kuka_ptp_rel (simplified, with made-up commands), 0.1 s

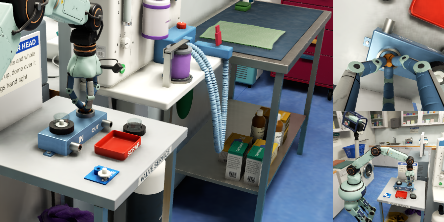R joints 3 41 64 1 67 -164, 611 -27 977, 0 0 -100, -94 33 0, 10, tips 0 -13 146, 14 8 146, -9 5 147. Torso joints 267. Camera -712 -575 1603, 89 21 -41, 26 -97 6

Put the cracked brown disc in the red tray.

PTP_REL {A1 -0.01, A2 -0.04, A3 0.06, A4 0.00, A5 -0.03, A6 0.01}
GRIP(0.0)
SET_thumb({thumb_x 0.0, thumb_y 2.9, thumb_z -1.1})
SET_index({index_x -2.2, index_y -1.2, index_z -1.2})
SET_middle({middle_x 2.7, middle_y -1.4, middle_z -1.1})
